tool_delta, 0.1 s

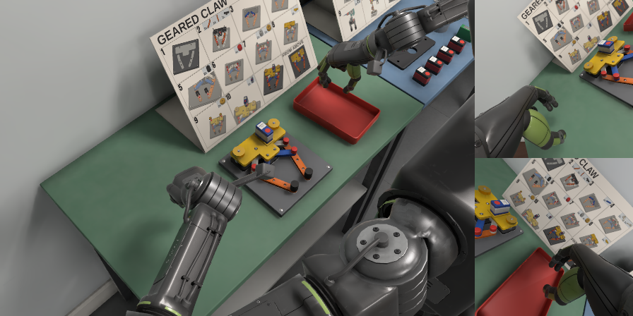R 243 826 788, 0 100 -1, -87 1 50, 34, tips 15 22 124, 23 71 125, 6 72 125, -10 40 66, -21 39 59. L -66 804 444, 2 100 0, 49 -1 -87, 47, tips 15 -16 124, 24 -78 126, 6 -77 125, -10 -40 66, -22 -39 59. Base. Camera 915, 0 82 57, 100 0 0

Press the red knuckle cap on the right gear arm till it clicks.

done
